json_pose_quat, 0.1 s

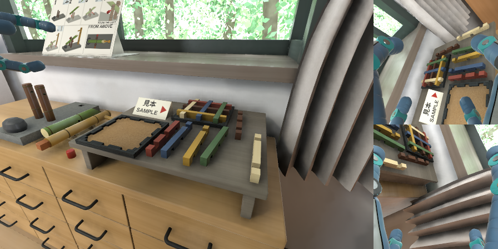R 422 -199 284, 71 65 -27, 70 -71 13, 126, tips 0 -73 123, 72 0 123, 0 72 123, -72 0 123. L 379 323 331, 48 -85 -21, -87 -48 -5, 95, tips 0 56 124, 52 0 123, 0 -52 123, -52 0 123. Base. Camera 166 26 317, 86 26 -44, 29 -96 0
{"right": {"position": [0.422, -0.199, 0.284], "rotation": [0.181, -0.723, -0.338, -0.575], "gripper": 0.126, "thumb": [0.000, -0.073, 0.123], "index": [0.072, 0.000, 0.123], "middle": [0.000, 0.072, 0.123], "ring": [-0.072, 0.000, 0.123]}, "left": {"position": [0.379, 0.323, 0.331], "rotation": [0.303, 0.660, -0.409, 0.553], "gripper": 0.095, "thumb": [0.000, 0.056, 0.124], "index": [0.052, 0.000, 0.123], "middle": [0.000, -0.052, 0.123], "ring": [-0.052, 0.000, 0.123]}, "base": [0.000, 0.000, 0.000]}

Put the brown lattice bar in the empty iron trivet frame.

{"right": {"position": [0.433, -0.214, 0.250], "rotation": [0.148, -0.792, -0.264, -0.530]}, "left": {"position": [0.405, 0.278, 0.316], "rotation": [0.263, 0.691, -0.403, 0.539], "gripper": 0.080, "thumb": [0.000, 0.050, 0.124], "index": [0.041, 0.000, 0.123], "middle": [0.000, -0.041, 0.123], "ring": [-0.041, 0.000, 0.123]}}
